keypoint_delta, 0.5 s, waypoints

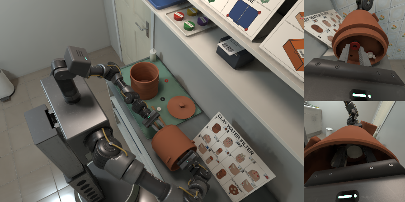R 150 1165 517, -58 7 81, 69 -49 53, 51. L 72 1177 632, 69 16 -71, -68 50 -54, 29. Base. Camera 1317, 1 81 58, 100 -1 0

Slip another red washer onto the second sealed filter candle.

R499500501508494504494503494 L501500497503498502496503497 B500500500
